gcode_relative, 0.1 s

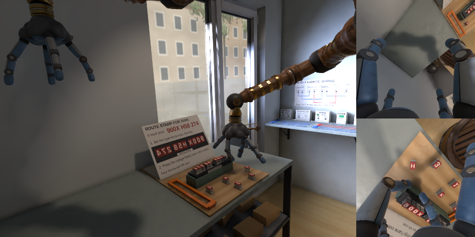R 582 -364 99, 0 1 -100, 4 100 1, 36, tips 0 -28 179, 146 0 158, 0 27 179, -146 0 158. L 763 340 534, 0 0 -100, 0 -100 0, 195, tips 0 110 179, 110 0 179, 0 -110 179, -110 0 179. Base. Camera 43 412 483, 78 -60 -18, -62 -78 -8

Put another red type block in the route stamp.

T1 G91 G1 X-6.0 Y-8.4 Z-3.7 A-0.2 B-0.1 C-9.0 S35.6
